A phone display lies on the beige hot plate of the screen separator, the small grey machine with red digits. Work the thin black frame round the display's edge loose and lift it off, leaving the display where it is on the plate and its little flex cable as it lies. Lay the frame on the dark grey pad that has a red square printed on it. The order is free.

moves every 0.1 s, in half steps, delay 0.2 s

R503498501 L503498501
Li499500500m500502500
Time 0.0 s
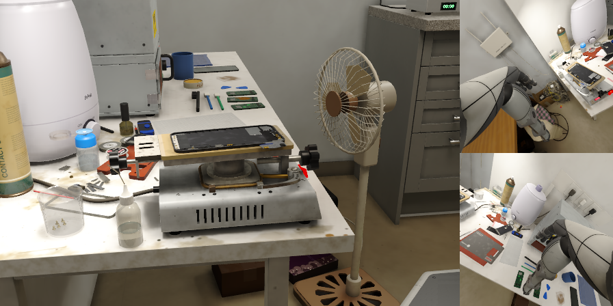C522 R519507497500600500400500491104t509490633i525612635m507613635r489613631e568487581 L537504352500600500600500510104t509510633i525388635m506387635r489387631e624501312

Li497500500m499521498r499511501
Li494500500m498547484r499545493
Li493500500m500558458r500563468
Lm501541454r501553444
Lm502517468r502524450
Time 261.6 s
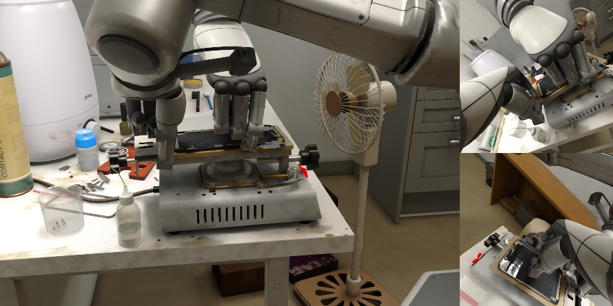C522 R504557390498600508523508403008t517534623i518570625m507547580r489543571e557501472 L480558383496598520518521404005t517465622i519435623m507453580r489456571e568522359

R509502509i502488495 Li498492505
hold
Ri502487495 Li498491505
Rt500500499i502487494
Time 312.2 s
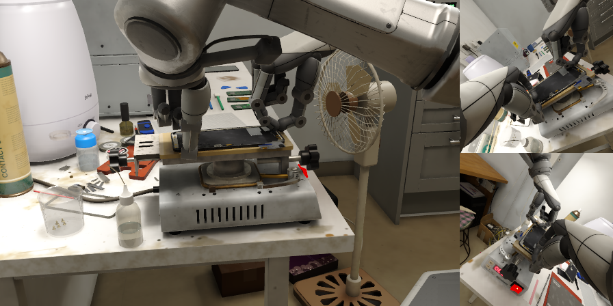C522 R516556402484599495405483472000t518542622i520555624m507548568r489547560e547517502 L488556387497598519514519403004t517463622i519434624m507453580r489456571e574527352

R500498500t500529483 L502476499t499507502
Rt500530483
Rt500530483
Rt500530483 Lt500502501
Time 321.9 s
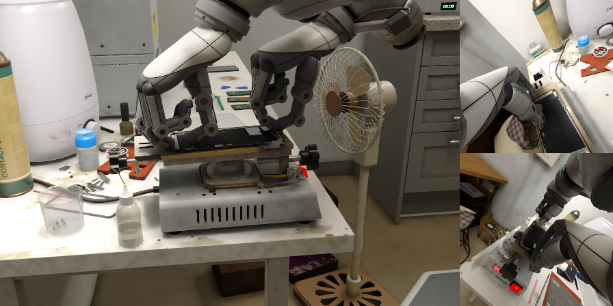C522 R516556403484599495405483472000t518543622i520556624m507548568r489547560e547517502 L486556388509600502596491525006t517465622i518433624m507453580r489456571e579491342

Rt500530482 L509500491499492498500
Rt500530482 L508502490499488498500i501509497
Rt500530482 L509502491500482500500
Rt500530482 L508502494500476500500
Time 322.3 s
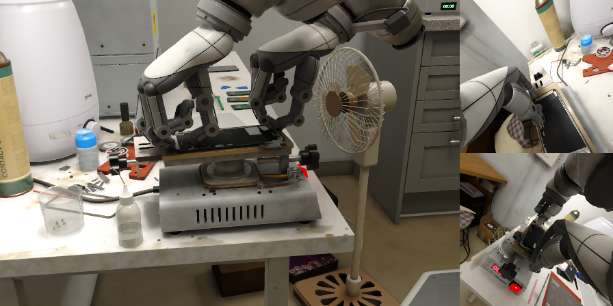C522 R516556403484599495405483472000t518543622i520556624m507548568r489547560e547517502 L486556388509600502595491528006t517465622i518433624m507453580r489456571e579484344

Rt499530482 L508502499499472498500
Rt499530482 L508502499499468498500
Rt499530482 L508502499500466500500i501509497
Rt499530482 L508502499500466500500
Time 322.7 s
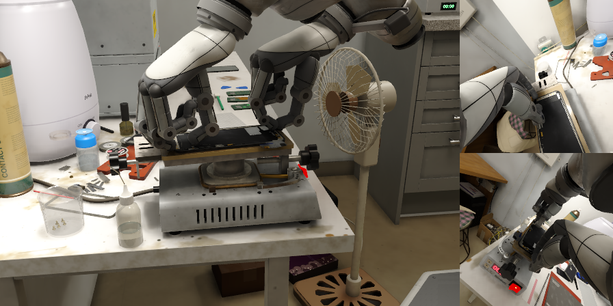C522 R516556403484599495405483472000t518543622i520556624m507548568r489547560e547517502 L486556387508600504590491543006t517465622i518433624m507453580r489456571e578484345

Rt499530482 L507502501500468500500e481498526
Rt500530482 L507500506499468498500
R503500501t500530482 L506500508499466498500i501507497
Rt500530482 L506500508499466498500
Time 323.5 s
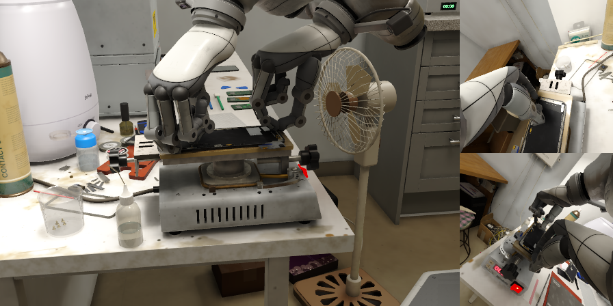C522 R516556402484599495405483472000t518543622i520556624m507548568r489547560e547517502 L487556386505600508558490581005t517465622i518435624m507453580r489456571e572483353

Rt500530482 L504498509500464500500
Rt500530482 L504498509500464500500i500505498e481504535
Rt500530482 L504500509500466500500e480496539
Rt500530482 L507500510497466499500i500504499e484498538
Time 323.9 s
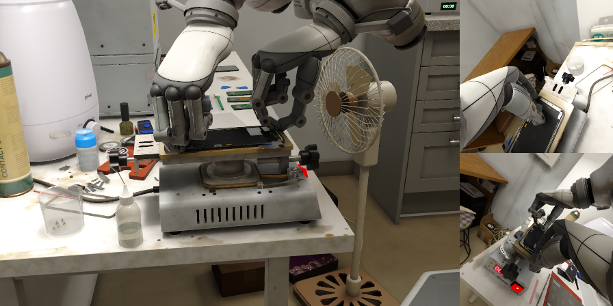C522 R516556402484599495405483472000t518543622i520556624m507548568r489547560e547517502 L487557387503600509536490593005t517465622i519435623m507453580r489456571e569485358

Rt500530482 L509500509499468498500e484504533
Rt499530482 L509500509500470500500
Rt499530482 L509500509500474500500
Rt499530482 L509500509500478500500i500504499
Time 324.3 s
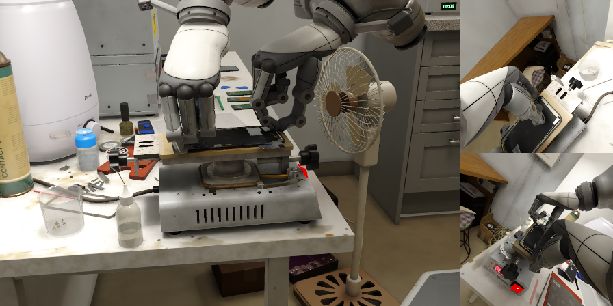C522 R516556402484599495405483472000t518543622i520556624m507548568r489547560e547517502 L487556387501600510509490599005t517465622i519435623m507453580r489456571e566483366

Rt499530482 L509500509499484498500
Rt499530482 L510500508499488498500
Rt499530482 L508500507500492500500i500503499
Rt499530482 Li500503500
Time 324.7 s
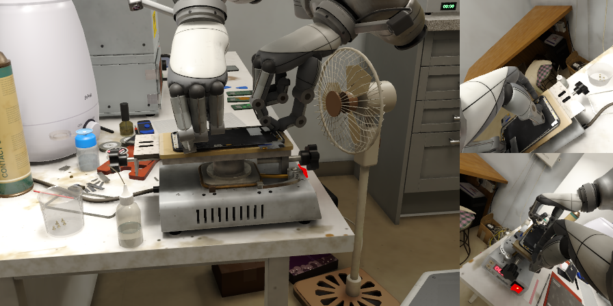C522 R516556402484599495405483472000t518543622i520556624m507548568r489547560e547517502 L488556388499600509495491599005t517465622i519435623m507453580r489456571e565484367

Rt499530482
Rt499530482i507468471
Rt499530482 Li500502500
Rt499530482 L502498505
Rt499530482 L503494503
Rt499530482 L504486500
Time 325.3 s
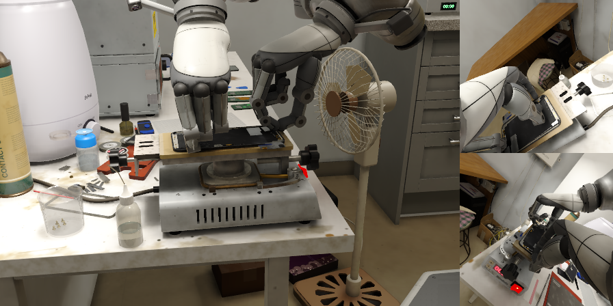C522 R516556402484599495405483472000t518543622i520556624m507548568r489547560e547517502 L489556388499600509492491599005t517465622i518434624m507453580r489456571e565484368

Rt499530482 L504480498
R501498502t499530482 L502478499i500501499
Rt499530482 L502482499i500498500
R501496502t499530482 L502488499
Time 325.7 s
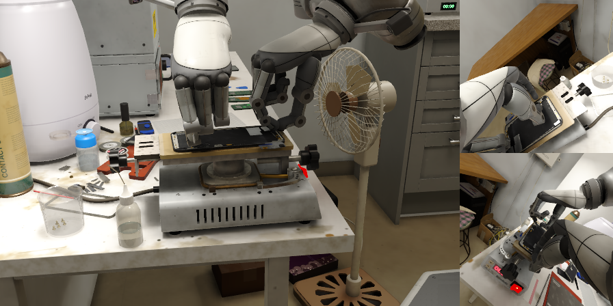C522 R516556402484599495405483472000t518543622i520556624m507548568r489547560e547517502 L489554387499600509492491599005t517465622i519436624m507453580r489456571e565483367

R501494502t499530482 L503494501
Rt499530482
R501492502t499530482
Rt499530482
Rt499530482
R503492501t499530482
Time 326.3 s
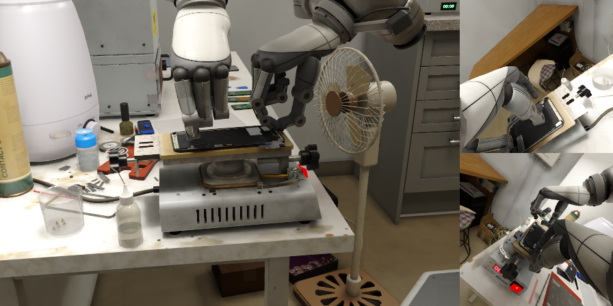C522 R516556402484599495405483472000t518543622i520556624m507548568r489547560e547517502 L489552387499600509492491599006t517465622i519434624m507453580r489456571e566482367

Rt499530482
Rt499530482
Rt499530482
Rt499530482
Rt499530482
Rt499530482
Rt499530482
Rt499530482
Rt499530482 L505496502
Rt499530482
Rt499530482
Rt499530482
Rt499530482
Rt499530482
Rt499530482
R503490501t499530482
Rt499530482
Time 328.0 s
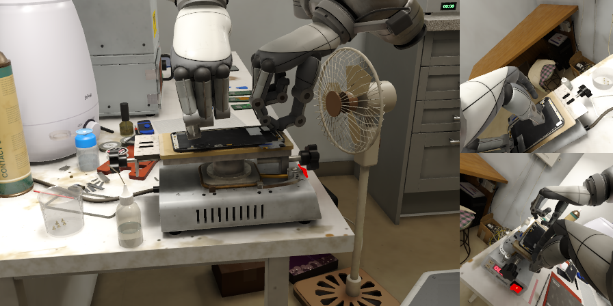C522 R516556402484599495405483472000t518543622i520556624m507548568r489547560e547517502 L490552387499600509492491599006t517465622i519434624m507453580r489456571e566481367

Rt499530482i507468471
Rt499530482
R501498502t499530482
Rt499530482
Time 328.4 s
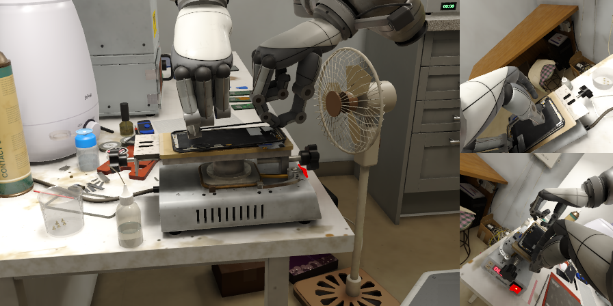C522 R516555402484598495406483472000t518544622i520556624m507548568r489547560e547517502 L490551387499600509492491599006t517465622i519434624m507453580r489456571e566481367

Rt499530482
Rt499530482
Rt499530482
Rt499530482
Rt499530482
Rt499530482
Rt499530482
Rt499530482
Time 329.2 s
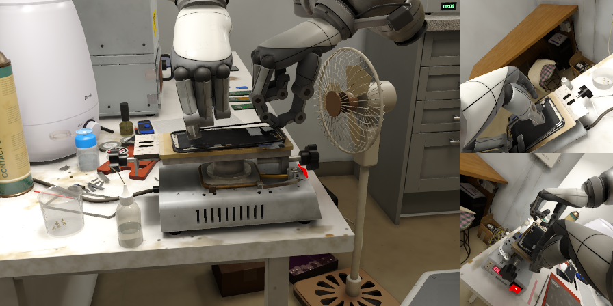C522 R516555402484599495406483472000t518544622i520556624m507548568r489547560e547517502 L490552387499600509492491599006t517465622i519434624m507453580r489456571e566482367

Rt499530482
R503498503t499530482
R503496503t499530483
Rt499530483
Rt499530483
Rt499530483
Rt499530483
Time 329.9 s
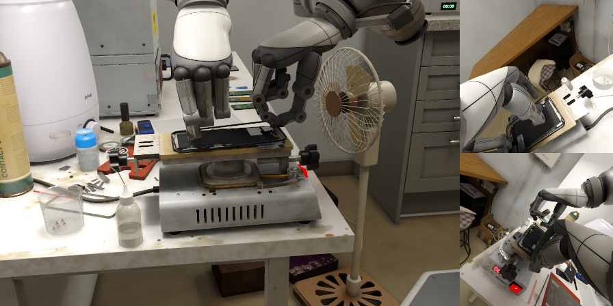C522 R516555402484599495406483472000t518544622i520556624m507548568r489547560e547517502 L490552387499600509492491599006t517465622i519434624m507453580r489456571e566482367

Rt499530483 L503488501500504500500
Rt499530483 L504474498500508500500
Rt499530483 L507458490498514501500
Rt499530483 L509448481496520502500e518470481
Rt499530483e499494498 L511446466496524502500
R503494501t499530483 L516454458496524500500
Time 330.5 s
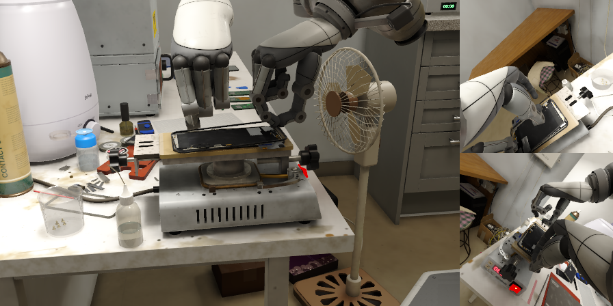C522 R516555402484599495406483472000t519544622i520556624m507548568r489547560e547517502 L490547386500600509498491600006t517465622i519434624m507453580r489456571e567479365

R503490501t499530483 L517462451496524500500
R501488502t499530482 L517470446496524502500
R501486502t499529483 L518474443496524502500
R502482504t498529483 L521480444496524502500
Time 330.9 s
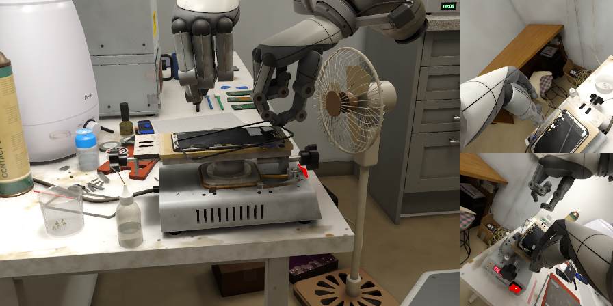C522 R517554402484599495406483472000t519544622i520556624m507548568r489547560e547515502 L493538377501600506515494599006t517465622i519434624m507453580r489456571e574472356

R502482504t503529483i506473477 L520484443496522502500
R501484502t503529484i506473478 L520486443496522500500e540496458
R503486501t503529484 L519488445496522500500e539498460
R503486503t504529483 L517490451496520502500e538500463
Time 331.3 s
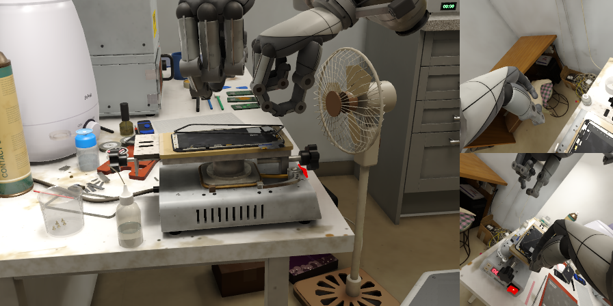C522 R516551402484599495406483472000t519545621i520554623m507548568r489547560e547514502 L497533364500600503533497594006t517465622i519434624m507453580r489456571e584470344

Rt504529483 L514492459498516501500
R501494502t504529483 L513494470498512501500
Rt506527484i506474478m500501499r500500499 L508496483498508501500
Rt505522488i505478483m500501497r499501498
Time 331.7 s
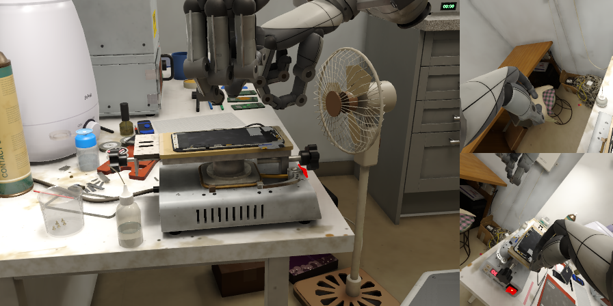C522 R517549402484599495406483472000t519545621i520554623m507548568r489547560e547513502 L500532353500600501547499589006t517465622i519434624m507453580r489456571e593470336

Rt503516492i504483488
Rt502510495i503489492m500501497r500501498
Rt501504497i502495496m500501497r500501498
Rt500498500i501501499r500501498
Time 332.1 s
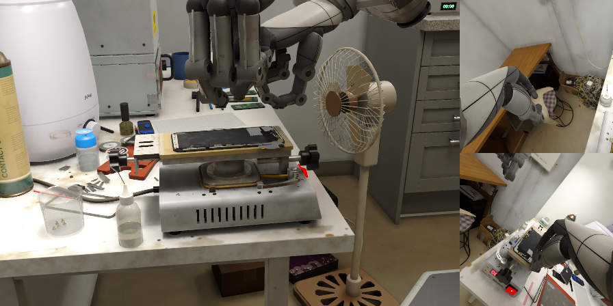C522 R516549402484599495406483472000t519544621i520554623m507549566r488547559e547512502 L501532350500600500550500587006t517465622i519434624m507453580r489456571e595470334

Rt500497500i501503500m500499502r500500501
Rm499498506r500499504
Rt500499500m499498507r500498505
R502496510500502500500t500500501m500499506r500498504
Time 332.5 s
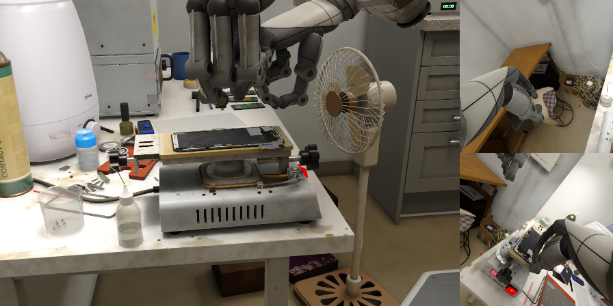C522 R516549402484599495406483472000t518541621i521557622m507549565r489547558e547512502 L501532350500600500550500587006t517465622i519434624m507453580r489456571e595470334

R505496520500504500500t499497501i498505501m500499506r500498505
R505498535501506497500t499493501i498510501m500500507r501498507
R505502550501510497500t499493501i498510501m500500507r500498507
R508508556500512496500m500500502r500500505e496508535
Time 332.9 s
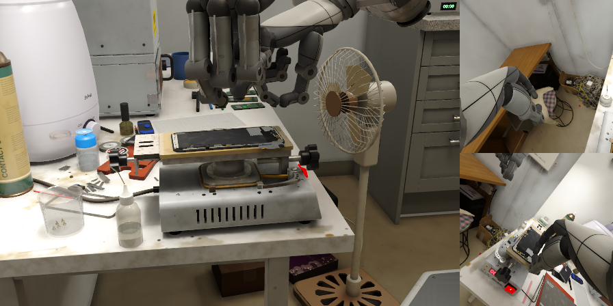C522 R517548404484599495405483473000t518540621i521558623m507547572r489545564e547513503 L501532350500600500550500587006t517465622i519434624m507453580r489456571e595470334

R508514556500514496500m500500502e497508537
R508524551502514495500m500500502
R506534543502512495500t500501500
R505542535502512495500i500499500
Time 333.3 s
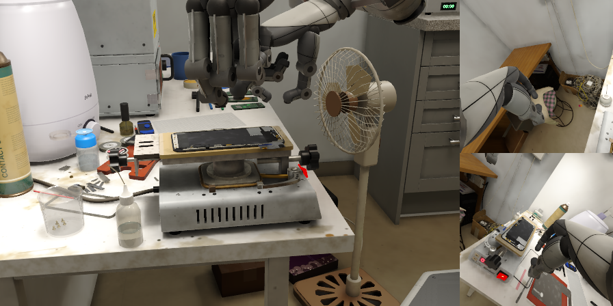C522 R518550415486599496403485481008t517534622i519568624m507547578r489544571e546514511 L501532351500600500550500587006t517465622i519434624m507453580r489456571e595470334

R503550527501514497500
R501552517501514497500
R502554510500512496500
R503554507502512495500e507530492
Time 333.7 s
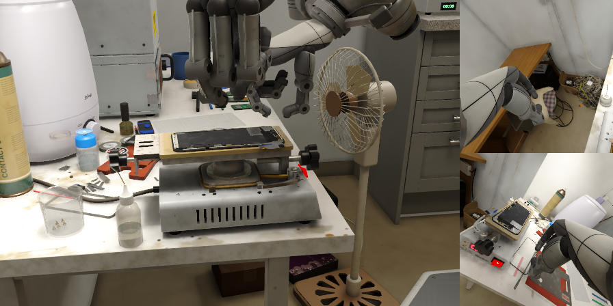C522 R519560423489599498401489491007t517534622i519568624m507547580r489544571e546521515 L501532351500600500550500587006t517465622i519434624m507453580r489456571e595470334

R502550505501512497500e507524490
R502540504501508497500
R501530502501506497500
R501516502500504500500
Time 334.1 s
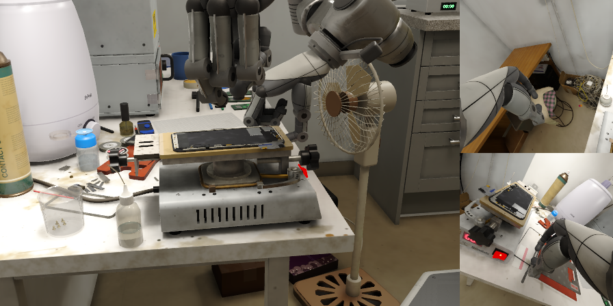C522 R519571424492600500400492500007t517535622i519567624m507547580r489544571e548527514 L501532351500600500550500587006t517465622i519434624m507453580r489456571e595470334

hold
hold
hold
R501510502
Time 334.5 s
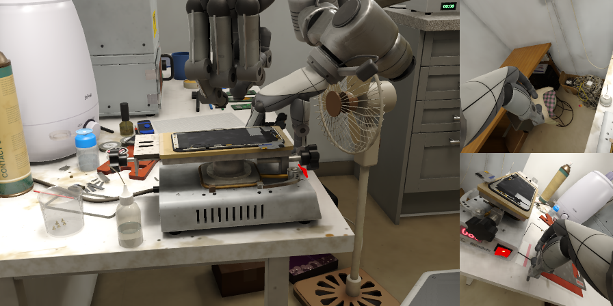C522 R519576424493600501400493503007t517535622i519567624m507547580r489544571e548530513 L501532351500600500550500587006t517465622i519434624m507453580r489456571e595470334

R501518502499502498500
R503520501
R503514501
R501510502
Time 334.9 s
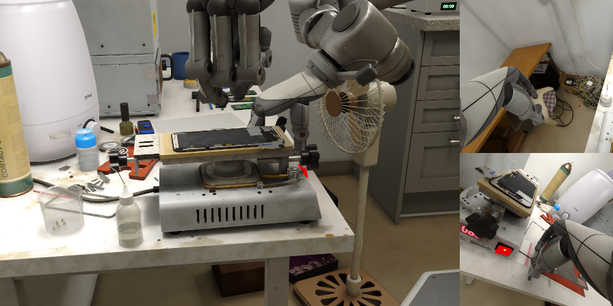C522 R519578424493600500400493503007t517535622i519567624m507547580r489544571e549531513 L501532351500600500550500587006t517465622i519434624m507453580r489456571e595470334

R501506502
hold
hold
hold
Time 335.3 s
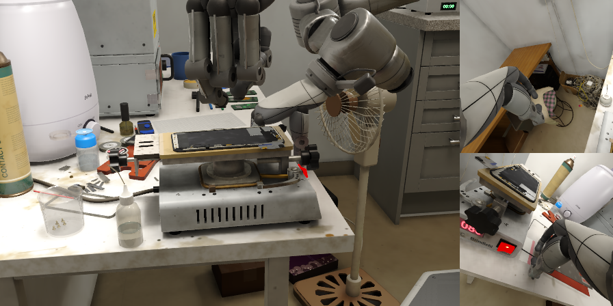C522 R519581424494600500400494504007t517535622i519567624m507547580r489544571e549533513 L501532351500600500550500587006t517465622i519434624m507453580r489456571e595470334

hold
R501500502
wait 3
R503500501
R503502501
R501502502
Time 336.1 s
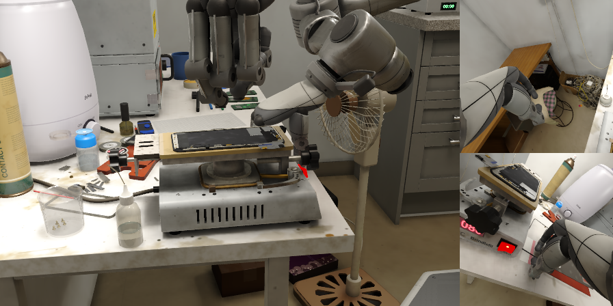C522 R519581424494600500400494504007t517535622i519567624m507547580r489544571e549533513 L501532351500600500550500587006t517465622i519434624m507453580r489456571e595470334

hold
hold
hold
hold
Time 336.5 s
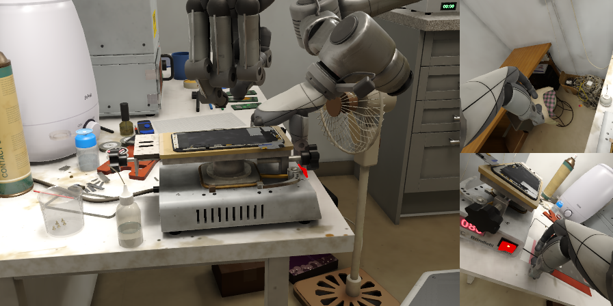C522 R519582424494600500400494504007t517535622i519567624m507547580r489544571e550533513 L501532351500600500550500587006t517465622i519434624m507453580r489456571e595470334

R502500504
hold
R503500501
R503500501
R501502502
hold
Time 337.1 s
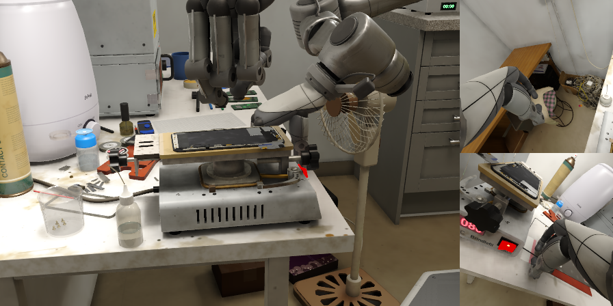C522 R519582424494600500400494504007t517535622i519567624m507547580r489544571e550534513 L501532351500600500550500587006t517465622i519434624m507453580r489456571e595470334

R501502502
hold
Ri500499500
Rt500500501
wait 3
Rt500502501i500497500
Rt501504500i500495500
Ri500495500
R501500502t500504500i500495500
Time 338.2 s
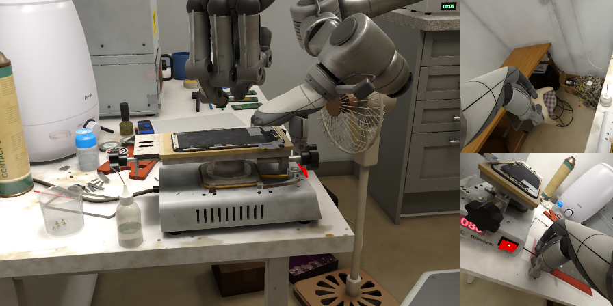C522 R519583424494600500400494504003t517537622i519565624m507547580r489544571e550534513 L501532351500600500550500587006t517465622i519434624m507453580r489456571e595470334

Ri501495500
Rt501504500i501495500
Rt501504500i501495500
Ri500496500
